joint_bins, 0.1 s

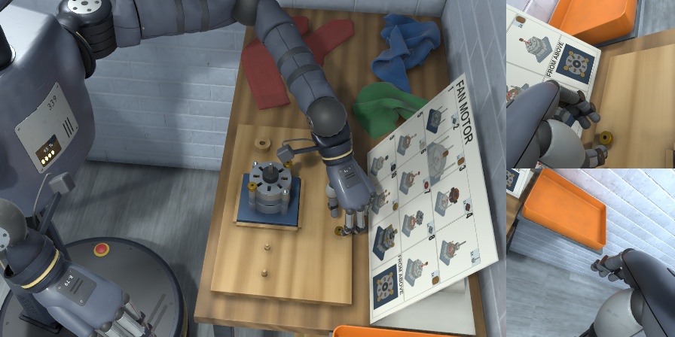R joints 99 76 -65 136 -96 93 -121, 404 -271 277, 0 0 -100, 100 0 0, 96, tips 15 -12 123, 21 106 124, 4 106 125, -13 107 122, -28 104 102. L joints 85 44 -97 88 81 -43 10, 626 165 58, 1 0 -100, -79 61 -1, 29, tips 15 -25 124, 24 -68 125, 6 -68 125, -10 -40 66, -21 -39 59. Torso joints 630. Camera 721 -523 1049, -24 58 -78, 92 38 0

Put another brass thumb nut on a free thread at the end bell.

128 128 128 128 128 128 128 255 128 128 128 128 128 128 128 128 128 128 128 128 128 128 128 127 128 128 128 127 129 128 77 128 128 128 128 128 128 128 128 128 128 128 128 128 128 128 128
